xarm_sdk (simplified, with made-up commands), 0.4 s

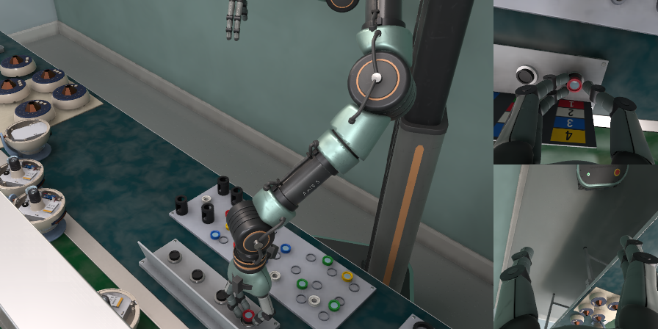R 432 -237 266, 0 0 -100, 0 100 0, 126, tips 0 -75 146, 12 74 147, -12 74 147. L 201 600 31, 0 0 -100, -89 45 0, 19, tips 0 19 146, 12 -18 147, -12 -18 147. Base. Camera 61 1229 893, 18 -77 -61, -97 -23 1
right.set_servo_cartesian([432.4, -236.8, 265.7, -179.9, -0.1, -180.0])
right.set_gripper_position(850)
right.move_thumb(0.0, -74.9, 145.6)
right.move_index(11.5, 73.6, 146.7)
right.move_middle(-11.5, 73.6, 146.7)
left.set_servo_cartesian([201.0, 599.7, 31.4, 179.9, -0.1, -116.6])
left.set_gripper_position(130)
left.move_thumb(0.0, 18.8, 145.6)
left.move_index(11.5, -17.7, 146.5)
left.move_middle(-11.5, -17.5, 146.5)
base.move(0.0, 0.0, 0.0)

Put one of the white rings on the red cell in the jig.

right.set_servo_cartesian([432.5, -236.7, 265.7, -179.9, 0.0, -180.0])
left.set_servo_cartesian([190.8, 594.2, 51.1, 179.8, -0.2, -122.2])
left.set_gripper_position(252)
left.move_thumb(0.0, 27.7, 145.6)
left.move_index(11.5, -26.5, 146.5)
left.move_middle(-11.5, -26.3, 146.6)
base.move(0.2, -0.2, 0.0)
